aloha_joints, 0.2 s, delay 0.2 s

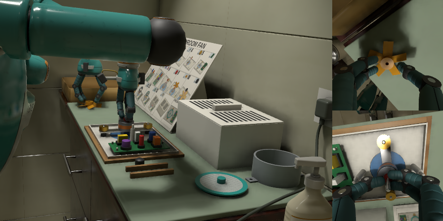R joints 102 32 -74 103 87 -89 6, 404 33 64, -1 1 -100, 6 100 0, 5, tips 0 -13 129, 12 8 130, -12 10 131. L joints 67 104 -62 125 -87 69 6, 362 385 45, -1 0 -100, 82 -57 0, 37, tips 0 28 146, 12 -26 146, -12 -26 147. Torso joints 437. Base. Camera 128 -963 362, 36 90 -25, 93 -35 6
[1.168, 1.808, -1.091, 2.182, -1.518, 1.211, 0.113, 0.29, 0.000, 0.028, 0.146, 0.012, -0.026, 0.146, -0.012, -0.026, 0.147, 1.776, 0.559, -1.295, 1.793, 1.514, -1.545, 0.098, 0.04, 0.000, -0.013, 0.129, 0.012, 0.008, 0.130, -0.012, 0.010, 0.131, 0.437, 0.000, 0.000, 0.000]

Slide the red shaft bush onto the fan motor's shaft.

[1.155, 1.800, -1.097, 2.181, -1.537, 1.196, 0.119, 0.29, 0.000, 0.028, 0.145, 0.012, -0.026, 0.146, -0.012, -0.027, 0.146, 1.792, 0.565, -1.281, 1.796, 1.534, -1.559, 0.100, 0.15, 0.000, -0.018, 0.129, 0.012, 0.017, 0.130, -0.012, 0.018, 0.131, 0.437, 0.000, 0.000, 0.000]
